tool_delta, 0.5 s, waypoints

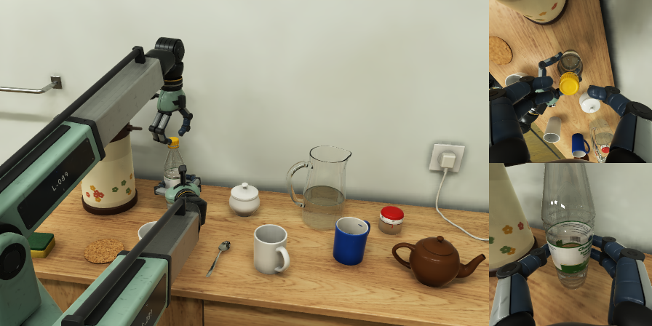R -182 694 1201, -30 21 93, 95 0 30, 52, tips 0 -35 144, 12 35 146, -12 35 146. L -183 561 1209, -1 100 0, 56 0 83, 46, tips 0 32 130, 12 -31 131, -12 -31 131. Camera 779, 1 46 89, 100 -2 0

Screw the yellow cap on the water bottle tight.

R500500500500500500485t500532490i500474493m500474493 L504500513500500500491t500495500i500505500m500505500
